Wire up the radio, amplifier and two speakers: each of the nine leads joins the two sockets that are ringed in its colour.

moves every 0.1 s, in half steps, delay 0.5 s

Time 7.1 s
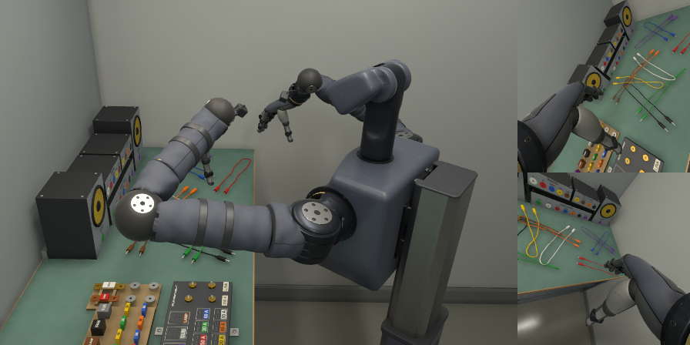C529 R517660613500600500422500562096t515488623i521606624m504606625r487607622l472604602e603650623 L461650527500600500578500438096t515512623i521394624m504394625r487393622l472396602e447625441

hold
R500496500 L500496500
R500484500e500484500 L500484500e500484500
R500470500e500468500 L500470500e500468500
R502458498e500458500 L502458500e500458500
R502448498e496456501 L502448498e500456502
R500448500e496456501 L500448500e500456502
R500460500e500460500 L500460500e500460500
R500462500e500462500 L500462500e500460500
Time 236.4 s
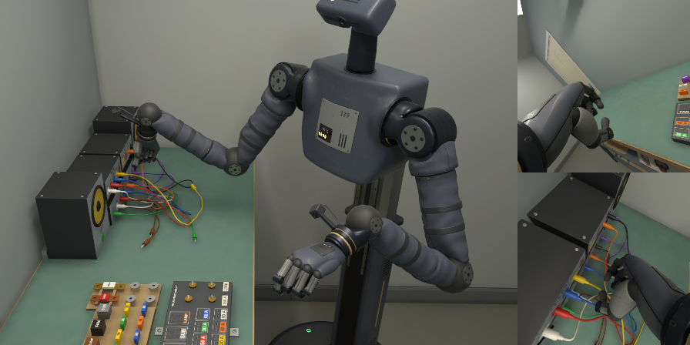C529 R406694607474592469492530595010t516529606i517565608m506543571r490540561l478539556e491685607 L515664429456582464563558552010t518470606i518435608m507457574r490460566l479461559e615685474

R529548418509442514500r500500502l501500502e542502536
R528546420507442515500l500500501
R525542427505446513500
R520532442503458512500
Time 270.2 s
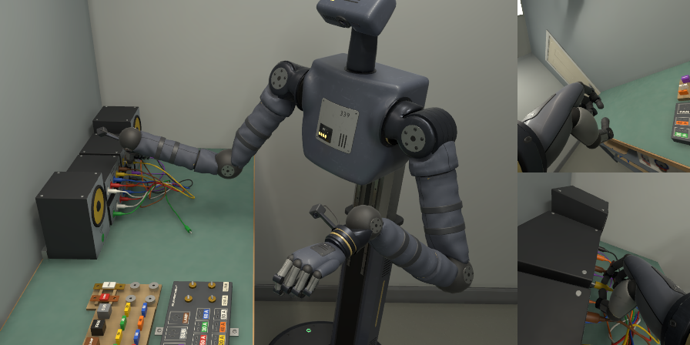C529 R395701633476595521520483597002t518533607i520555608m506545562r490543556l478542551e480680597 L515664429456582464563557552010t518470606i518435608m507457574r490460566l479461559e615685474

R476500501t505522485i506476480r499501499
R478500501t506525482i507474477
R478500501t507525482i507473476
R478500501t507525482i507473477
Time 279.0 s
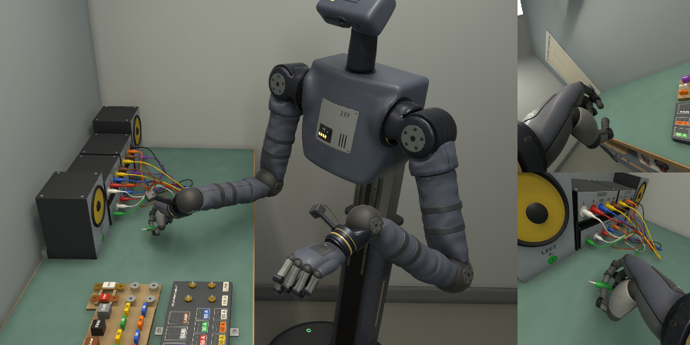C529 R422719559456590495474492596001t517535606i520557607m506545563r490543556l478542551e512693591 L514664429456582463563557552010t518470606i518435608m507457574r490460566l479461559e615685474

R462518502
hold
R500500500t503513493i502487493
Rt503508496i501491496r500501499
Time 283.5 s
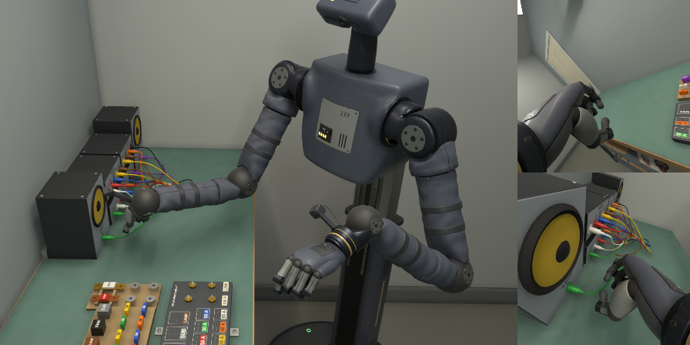C529 R410710561458590507502494600010t516529606i518565607m506544569r490541561l478540555e497687578 L515664428456582464563557552010t518470606i518435608m507457574r490460566l479461559e615685474

R547466545498500500500e542506497
R524482526e522502497
Rr500499501l500499501
hold
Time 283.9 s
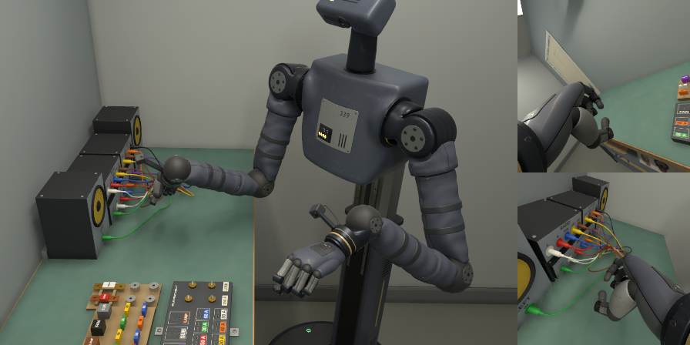C529 R428696577458591501500499600010t517529606i518565607m506544574r490541563l478540558e511692587 L514664429456582464563557552010t518470606i518435608m507457574r490460566l479461559e615685474

hold
hold
hold
hold
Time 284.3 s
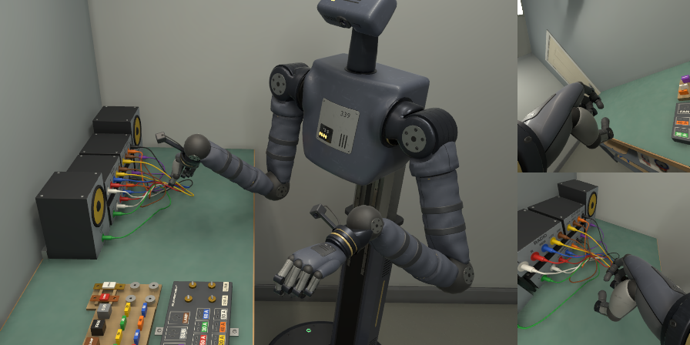C529 R436690585458591499500501600010t517529606i518565607m506544574r490541565l479540559e517693586 L515664429456582464563558552010t518470606i518435608m507457574r490460566l479461559e615685474

hold
hold
hold
hold
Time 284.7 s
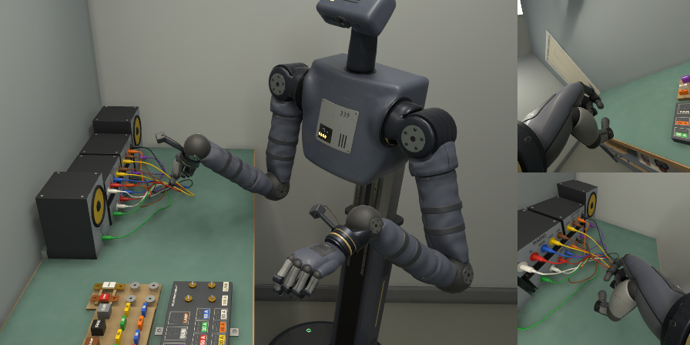C529 R436690585458591500500500600010t517529606i518565607m506544574r490540566l478539560e517693586 L515664429456582464563557552010t518470606i518435608m507457574r490460566l479461559e615685474

hold
hold
hold
hold
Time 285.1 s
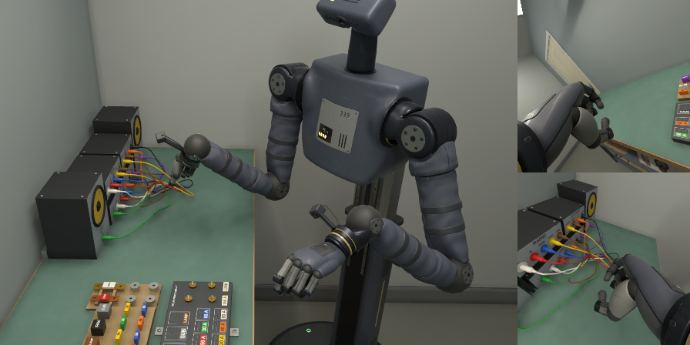C529 R436690585458591500500500600010t517529606i518565607m506544574r490540566l478539560e517693586 L514664429456582464563557552010t518470606i518435608m507457574r490460566l479461559e615685474

hold
hold
hold
hold
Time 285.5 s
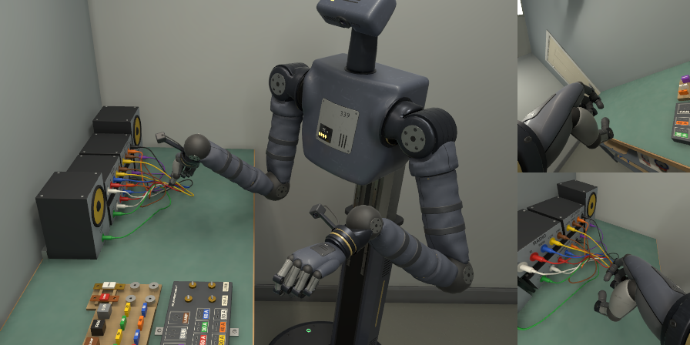C529 R436690585458591500500500600010t517529606i518565607m506544574r490540566l478539560e517693586 L515664429456582464563557552010t518470606i518435608m507457574r490460566l479461559e615685474

done
